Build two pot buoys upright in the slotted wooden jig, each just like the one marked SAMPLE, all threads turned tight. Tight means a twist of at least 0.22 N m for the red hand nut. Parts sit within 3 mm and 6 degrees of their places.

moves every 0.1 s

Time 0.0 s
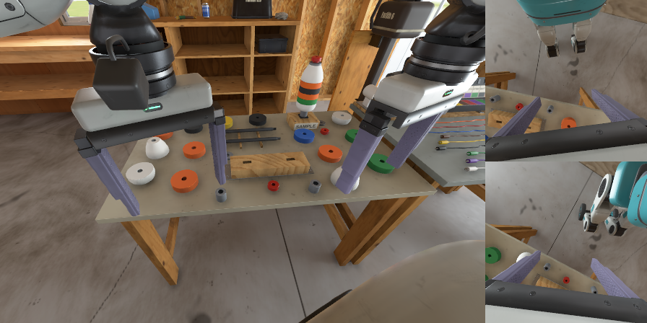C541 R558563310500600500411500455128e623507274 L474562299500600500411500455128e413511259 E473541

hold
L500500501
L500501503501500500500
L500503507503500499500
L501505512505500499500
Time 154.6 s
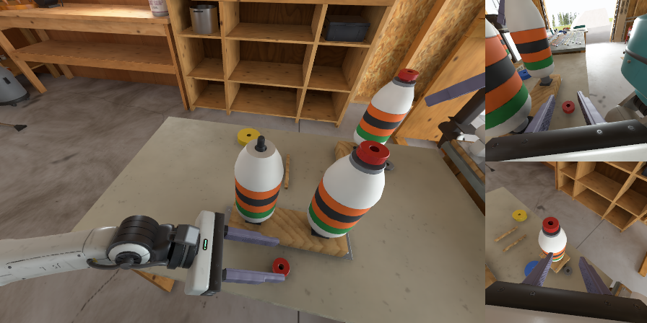C546 R618557356475580554591500541066e633522247 L518605279590543502502500400057e384575262 E500546

R510547505505483503500
R509550505505483503500
R507551505505485503500e495512516
R507552504504487502500
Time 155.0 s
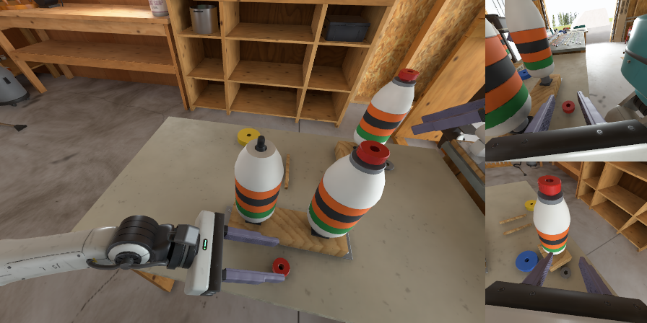C546 R622581358456574551576501565066e632528252 L518605279590543502502500400057e384575262 E500546

R506550504504488502500
R505549503503489502500
R505540502502491502500
R503530501502494501500
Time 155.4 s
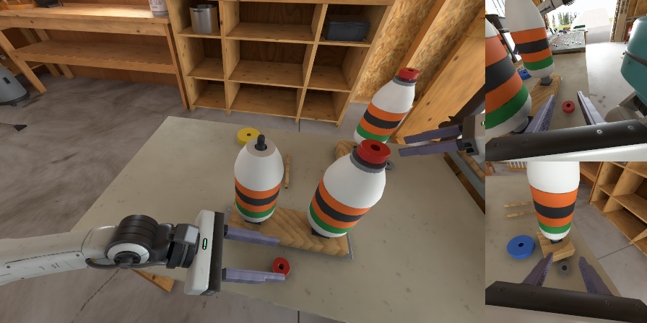C546 R625601360445570546564501577066e626538264 L518605279590543502502500400057e384575262 E500546

R502516501501497500500
R501505500
R500500500500500500500
hold
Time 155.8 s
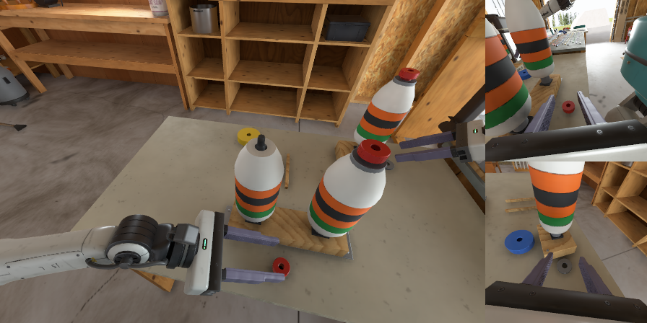C546 R625605360444569545562500578066e624541268 L518605279590543502502500400057e384575262 E500546

hold
hold
hold
R501500501
hold
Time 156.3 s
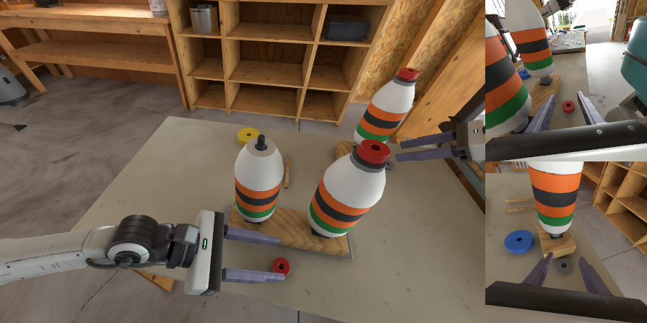C546 R625605360444569545562500578066e624542268 L518605279590543502502500400057e384575262 E500546

hold
hold
R499509501
R497518502
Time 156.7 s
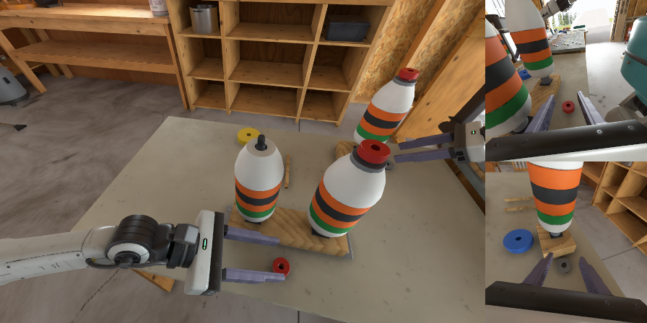C546 R625608360444570545562500578066e623543269 L518605279590543502502500400057e384575262 E500546

R495525503
R495525504
R497522503
R498516502
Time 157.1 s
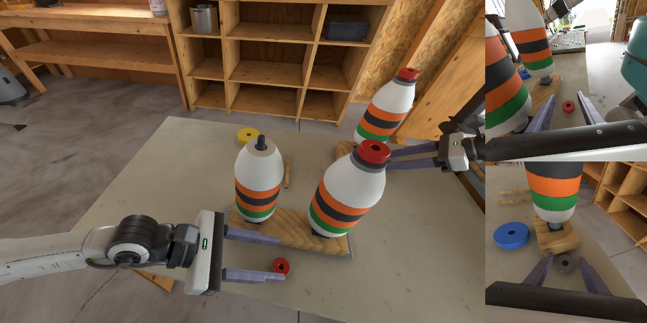C546 R623618362443569545562500578066e619549273 L518605279590543502502500400057e384575262 E500546

R498509501
R499503501
hold
R501500500500500500468
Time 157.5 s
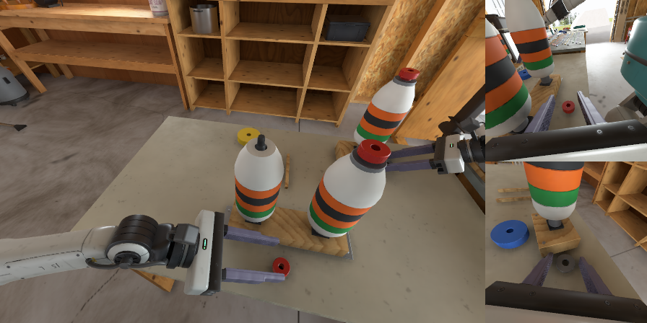C546 R623619362444569545562500578066e618551274 L518605279590543502502500400057e384575262 E500546

hold
hold
hold
hold
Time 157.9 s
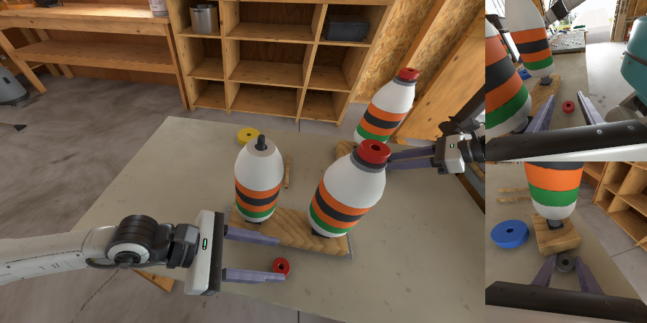C546 R623619362444569545562500578047e617551274 L518605279590543502502500400057e384575262 E500546

hold
hold
R500500500
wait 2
R500488500
R499475499
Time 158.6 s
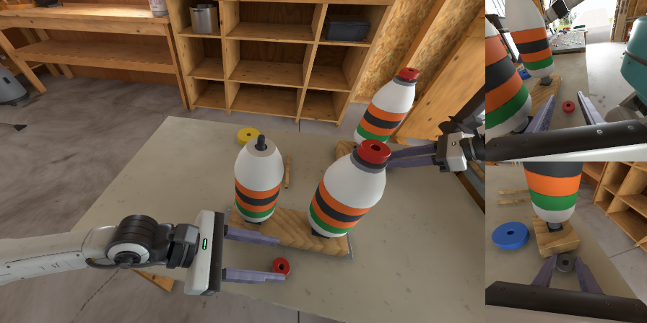C546 R623616362444569545562500578046e619550273 L518605279590543502502500400057e384575261 E500546

R496463494500498499500
R490457488500494500500
R483455479500490500500e516471478 Le500500499
R478459472499487500500
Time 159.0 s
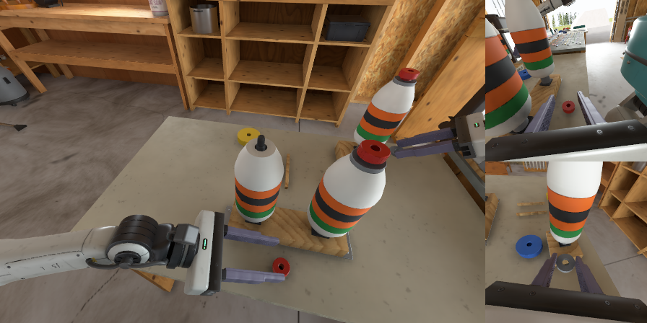C546 R618598355440570539554499584046e627537263 L518605279590543502502500400057e384575261 E500546

R474461468499486501500
R472463467500485501500
R470464467500484501500
R467466469499484501500
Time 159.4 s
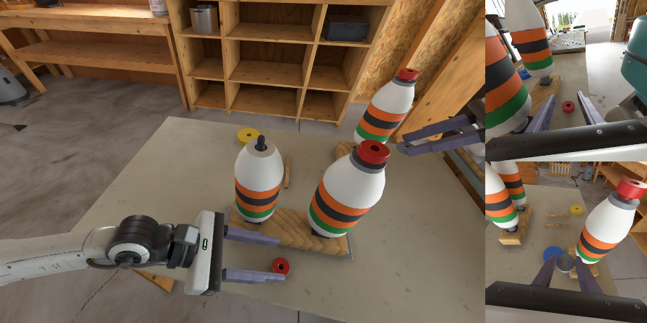C546 R605582341433570525534500594046e632531253 L518605279590543502502500400057e384575261 E500546

R463468472499485501500
R460469474500486500500
R458470476500487500500
R456471479499488501500e499491500
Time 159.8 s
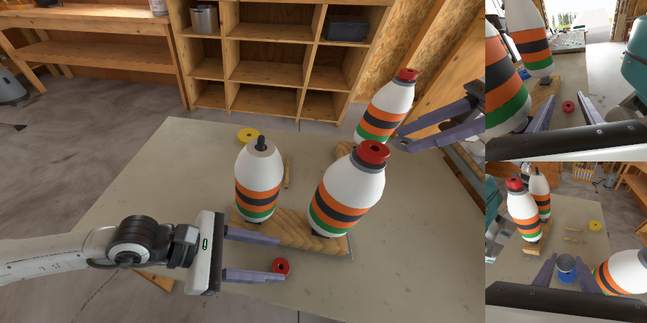C546 R588569330430570511515500599046e634529248 L518605279590543502502500400057e384575261 E500546

R455474482499489501500e498491502
R454475483500489501500e497491505
R453476484500489501500e495490509
R453477485500490501500e494489511
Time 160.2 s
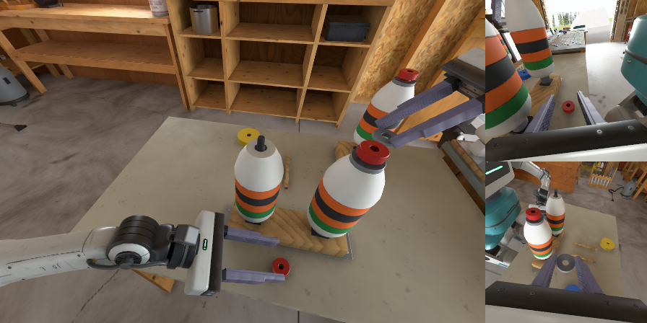C546 R567558323428570499499500600046e632524251 L518605279590543502502500400057e384575261 E500546

R452478487500491500500
R452478487500491500500
R452479487500491501500
R452479488500491501500
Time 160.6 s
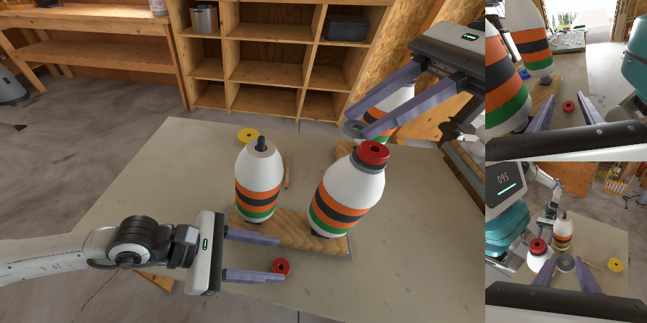C546 R546549317429570489485500599046e628519258 L518605279590543502502500400057e384575261 E500546

R452479488500491501500e483482521
R451479487500491501500e480480522
R451482487500490500500e477482524
R451486487500489500500e473484526
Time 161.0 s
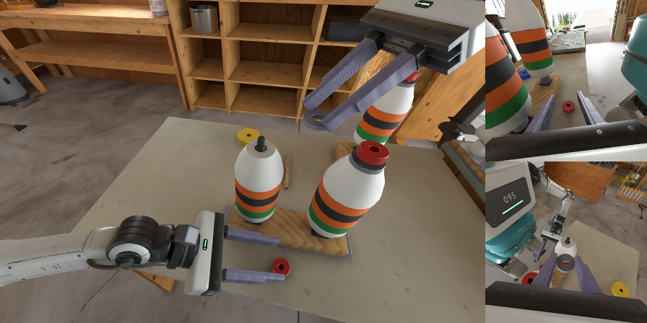C546 R525541311432570479470500596046e619511268 L518605279590543502502500400057e384575261 E500546

R452493487500487501500e471489527
R456500486500485501500e470493527
R465504489500487501500
R475504492500491501500
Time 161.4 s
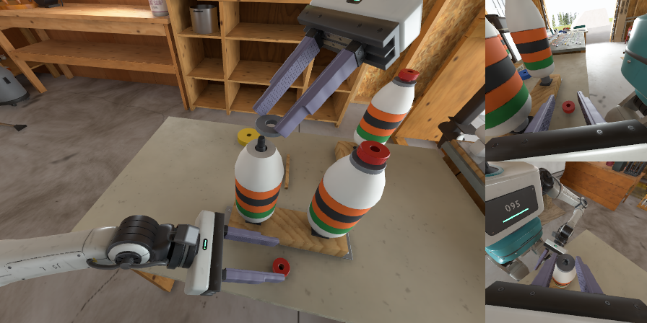C546 R508541306437570465452500588046e606507279 L518605279590543502502500400057e384575261 E500546

R487502496500495501500
hold
hold
hold
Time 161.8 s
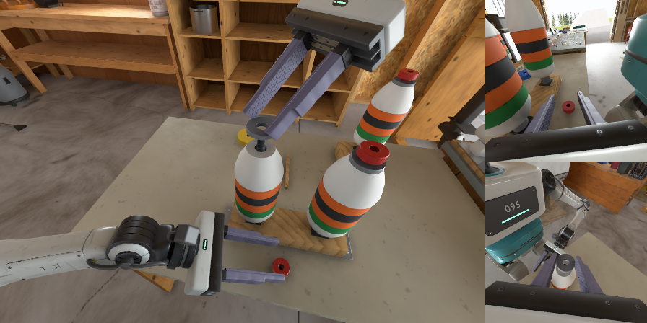C546 R505541305438569464449500586046e603507282 L518605279590543502502500400057e384575261 E500546

R501501501499501501500 L502505500
R501501501498500503500 L503511500
R501500500497500505500 L504513499
R501500500497500505500 L505513500
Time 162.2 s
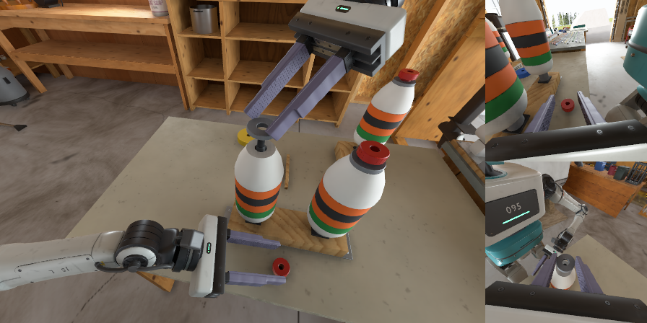C546 R506541305434565462450500586046e605510282 L520610279590543502502500400057e385577261 E500546

R501500500497500505500 L505514500e505504503
R501500501497500505500 L505515500e505504503
R501499501497500505500 L505514500e505506501
R501499500497500505500 L504512500e505506500
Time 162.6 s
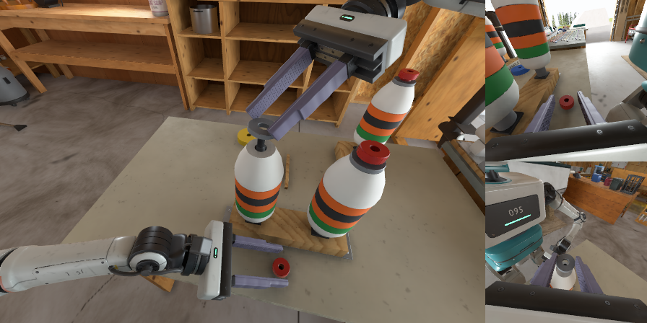C546 R506541306430558459450500586046e607513282 L522616279590543502502500400057e388579262 E500546

R501500500497500505500 L503510500e504504500
R501501501497500504500 L502508500500500500468e503503500
R501504501498500503500 L501505500e502502500
R501508500499500502500 Le501501500
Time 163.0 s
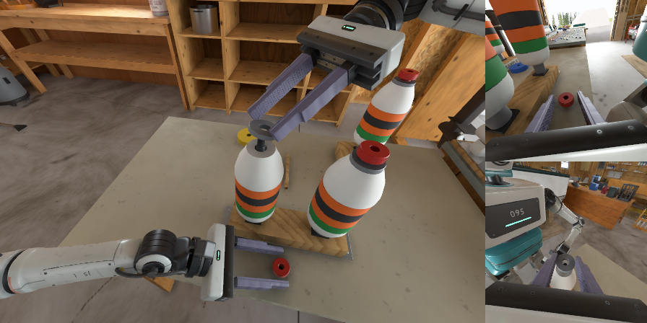C546 R507542306427552457450500586046e608517282 L523619279590543502502500400057e389581262 E500546

R500512499 L500501500
R500515500500500501500
R500515500 L500500500
R501513500500500500522
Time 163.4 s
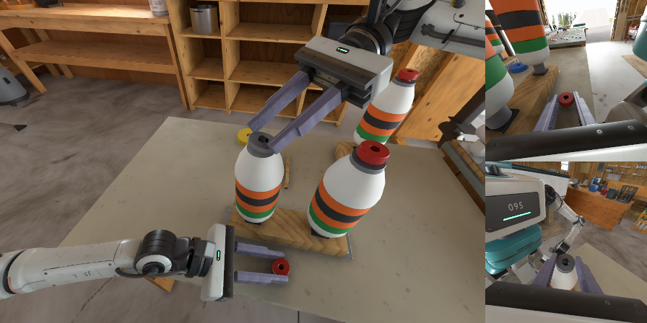C546 R507547306426551457450500586046e609520282 L523619279590543502502500400037e389581262 E500546

R501508500
R500504500
hold
hold
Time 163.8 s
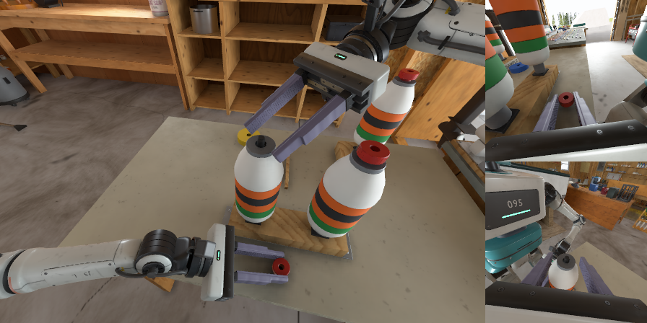C546 R507549306426552457450500586068e609521282 L523619279590543502502500400037e389581262 E500546

hold
R500500500
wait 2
R509494505 L500489500
R519488511500500500540e503495496 L499476501
R529487517500504500540e507495493 L494465503
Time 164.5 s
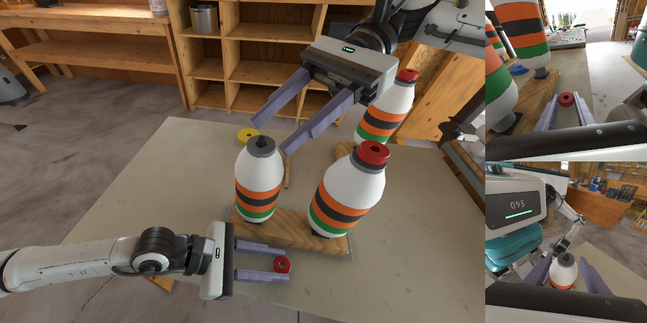C546 R511547308426552457450500586068e610520281 L523614279590543502503500400037e388580262 E500546

R535492522500508499540e513497487 L487458505
R539500524501512498540 L478459508
R540508524501516497528 L469462511
R539512524501518497500 L464466513
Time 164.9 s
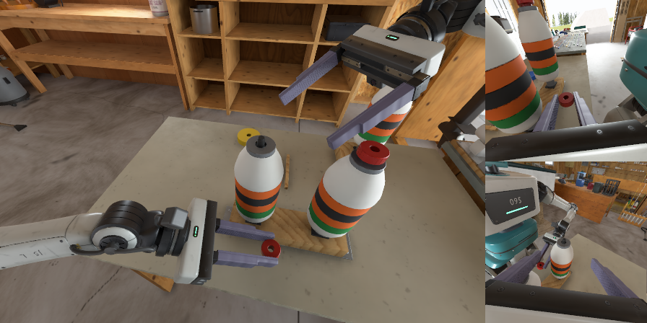C546 R527547318421554471466501594128e618520273 L513597283590543502503500400037e380567262 E500546

R539513524501518497500 L462467514
R539513523501518497500 L462467515
R540513520500518496500e517503474 L464466515
R539513515500518496500 L467463515
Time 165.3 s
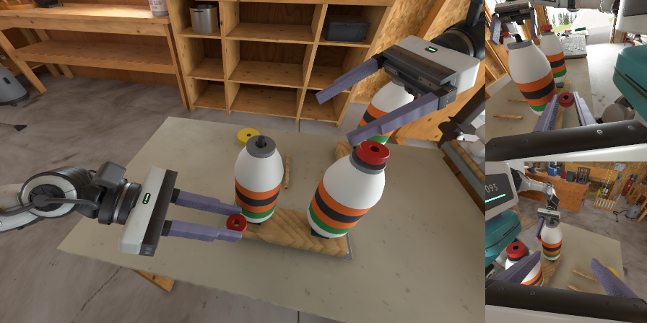C546 R544552328419558494493501600128e626523263 L496582289590543502502500400037e369554252 E500546

R537512511500518497500 L471459515
R537513506500518497500 L479455514
R537513501500518497500 L488452513
R536513497500517497500 L500451511
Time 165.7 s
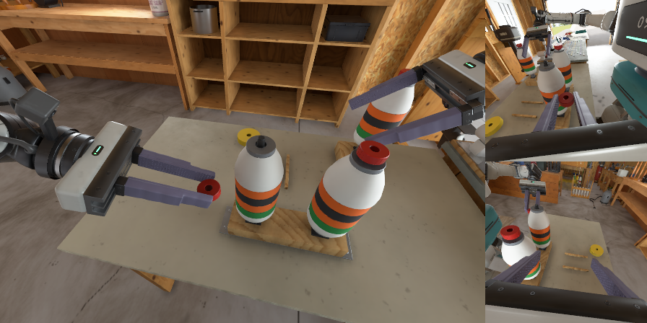C546 R561558331422561516520500598128e633527249 L487563295590543502502500400037e367547249 E500546

R535512494499517497500 L511451509
R535512490498518497500 L519453509
R535512487499518497500 L525458510
R535513484499518497500 L533472514500498499500e522487538
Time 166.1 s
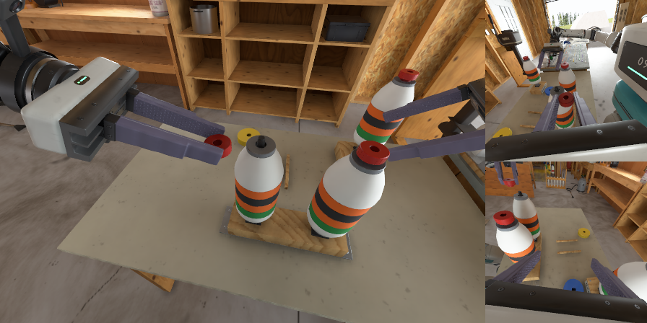C546 R576563327432565535546500589128e638534231 L494542299590543502502500400037e374543263 E500546

R534513482498518497500 L537488517500497499500e524490535
R534512479498517497500 L532499516501497499500
R533512477498517497500e495522460 L524504512501497500500
R532512476497517498500e492524463 L512503507
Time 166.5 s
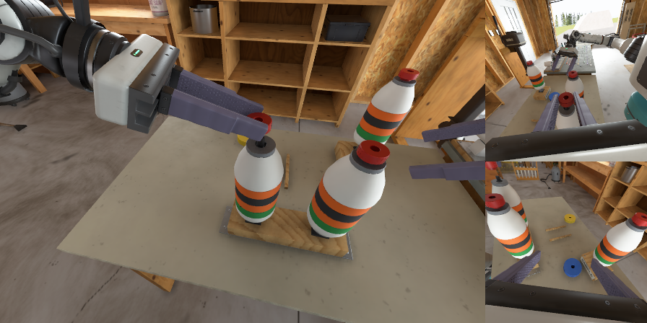C546 R591568318447568550568499573128e637543212 L508539305590543505506500400037e383540276 E500546

R530511477497516498500e490521465
R524510480498513498500e490513470 L500501501
R518508484498510499500
R510504492
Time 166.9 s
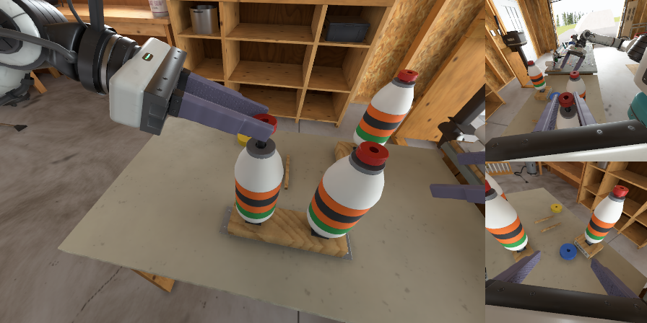C546 R602573309460571558582500557128e633551199 L509541306590543506506500400037e383540277 E500546

R503501498
hold
hold
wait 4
R499500500
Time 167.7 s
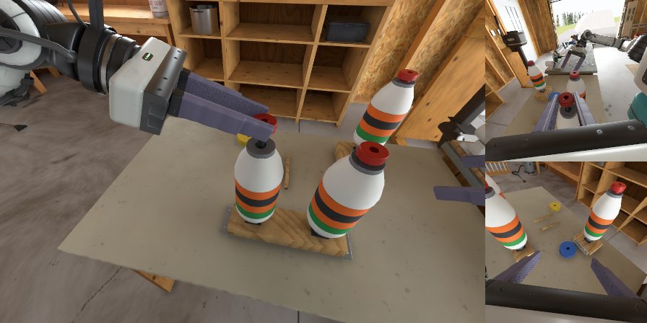C546 R603573309460571558582500557128e633551199 L509541306590543506506500400037e383540277 E500546

hold
hold
hold
L499503500
L499507500
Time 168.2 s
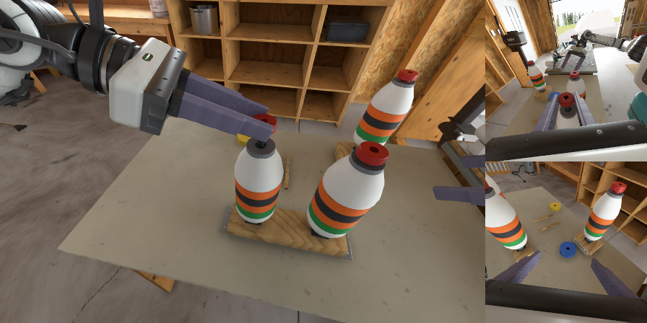C546 R603573309460571558582500557128e633551199 L508541306590543506506500400037e383541276 E500546

L499508500
L500508500
L500507500
L500506500
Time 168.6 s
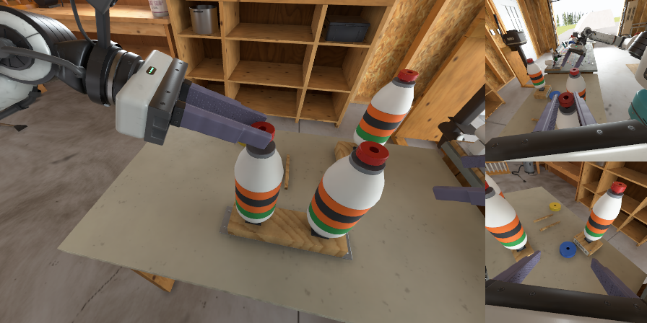C546 R603573309460571558582500557128e633551199 L508544306590543506506500400037e383542276 E500546

L500504500
hold
hold
L500500500500499500521
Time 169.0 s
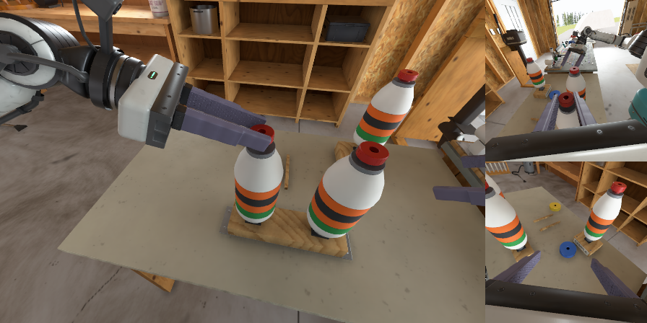C546 R603573309460571558582500557128e633551199 L508545306590543506507500400037e382543275 E500546

hold
hold
hold
hold
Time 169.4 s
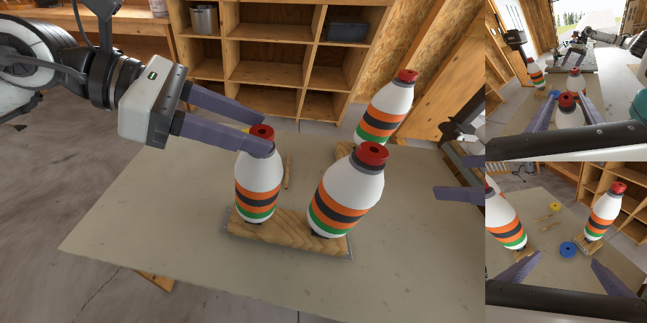C546 R603573309460571558582500557128e633551199 L508546306590543507507500400058e382543275 E500546

hold
L500499500500499501500
L500497501500496503500
L500495502499492506500
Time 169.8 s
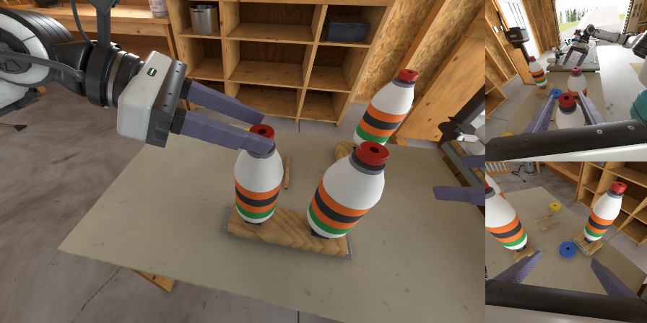C546 R603573309460571558582500557128e633551199 L508545306588546510511500401058e382541275 E500546

L500493502498489509500
L500495502498488511500
L500499503497487512500
L500501504497486511500
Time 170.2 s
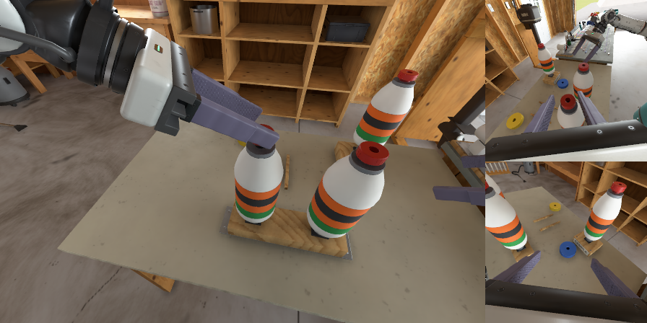C546 R603573309460571558582500557128e633551199 L508543308576560524530500405058e386529279 E500546

L500501503496485511500
L499501502495485511500
L498501502495486511500
L498501502495486510500
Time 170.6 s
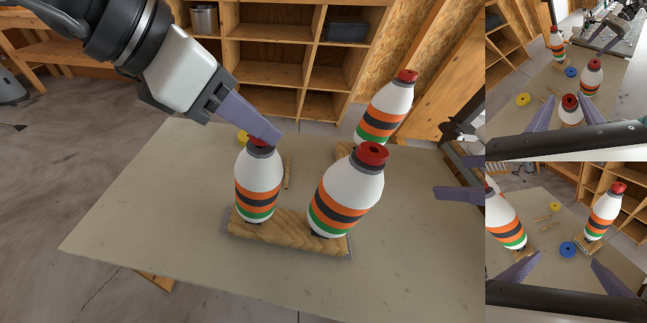C546 R603573309460571558582500557128e633551199 L508544309561572533548500412058e395517283 E500546

L499501501494486510500
L499502500493486510500
L499502500493486509500
L499501500492486509500e527477502
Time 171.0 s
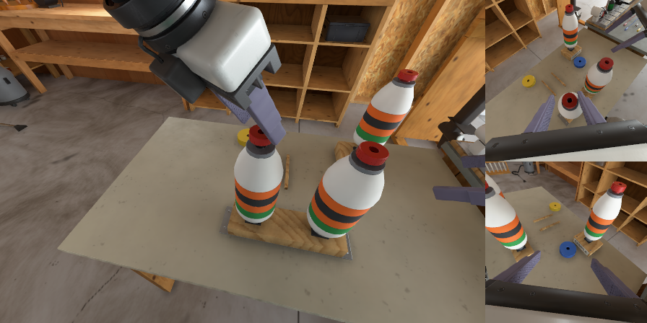C546 R603573309460571558582500557128e633551199 L507544309540584536567500426058e406506286 E500546

L498500499492486509500
L499500499492486508500
L499501499491486507500
R500500500 L499501498490486507500
